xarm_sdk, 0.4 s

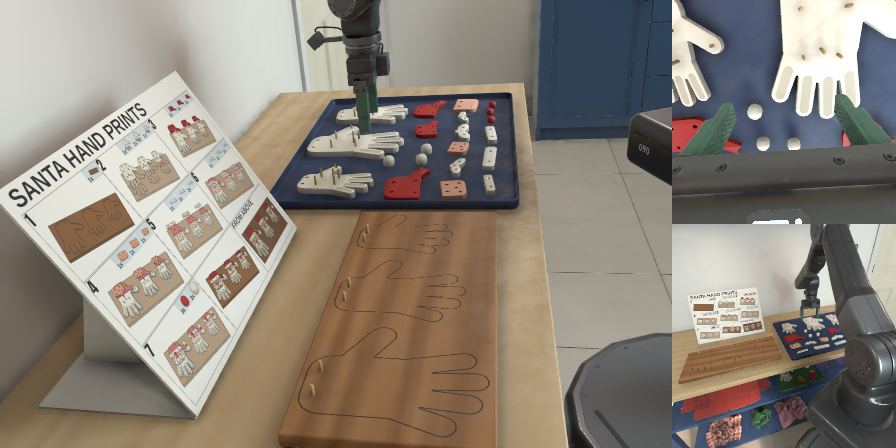R 558 -354 87, 0 1 -100, -38 -93 -1, 98. Base. Camera 837 841 497, -14 -88 -46, -97 21 -10
arm.set_servo_cartesian([558.1, -354.2, 87.5, -179.6, 0.3, -22.1])
arm.set_gripper_position(757)
base.move(0.0, 0.0, 0.0)

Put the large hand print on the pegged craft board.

arm.set_servo_cartesian([580.0, -413.7, 63.7, -180.1, 0.2, -24.0])
base.move(0.0, -0.3, 0.0)
